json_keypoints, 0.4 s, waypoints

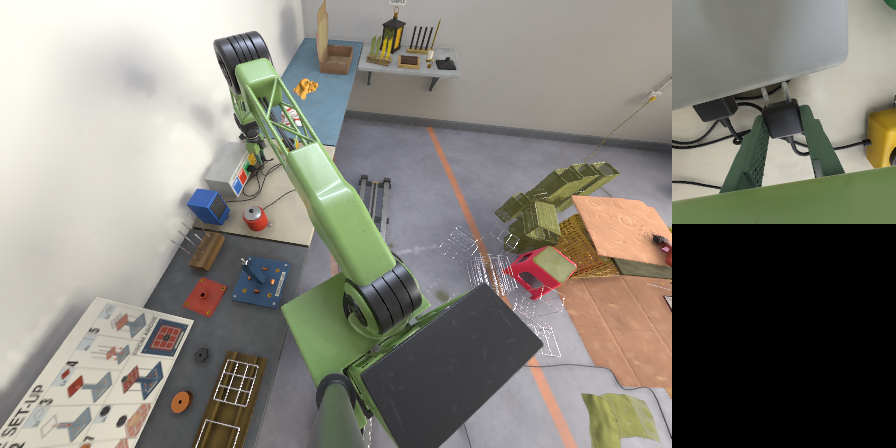R 1021 24 47, -1 0 -100, 75 -66 0, 36. Base. Camera -1 160 922, 45 -27 -85, -51 -86 0
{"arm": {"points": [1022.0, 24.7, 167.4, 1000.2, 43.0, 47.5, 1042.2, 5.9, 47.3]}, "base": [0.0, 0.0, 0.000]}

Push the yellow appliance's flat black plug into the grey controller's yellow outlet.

{"arm": {"points": [1025.0, 28.2, 161.7, 1017.1, 35.0, 41.7, 1032.3, 21.5, 41.7]}, "base": [0.0, 0.1, 0.000]}
